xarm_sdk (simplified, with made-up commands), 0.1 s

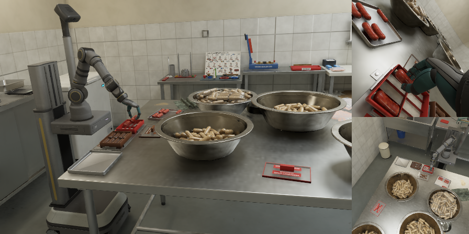R 488 -146 920, 0 -1 -100, 100 1 0, 18, tips 13 24 104, 18 54 105, 4 54 105. Base. Camera 1143 -1673 1433, -25 92 -30, 97 24 -6
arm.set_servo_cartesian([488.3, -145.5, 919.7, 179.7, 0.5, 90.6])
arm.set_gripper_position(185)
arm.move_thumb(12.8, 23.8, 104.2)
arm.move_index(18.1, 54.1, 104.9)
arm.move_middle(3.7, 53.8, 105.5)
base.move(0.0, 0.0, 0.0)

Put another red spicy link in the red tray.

arm.set_servo_cartesian([488.5, -145.4, 903.8, 180.1, 0.3, 90.9])
arm.set_gripper_position(32)
arm.move_thumb(12.9, 30.4, 102.7)
arm.move_index(17.9, 50.5, 104.0)
arm.move_middle(3.7, 51.1, 104.7)
base.move(0.0, 0.1, 0.0)
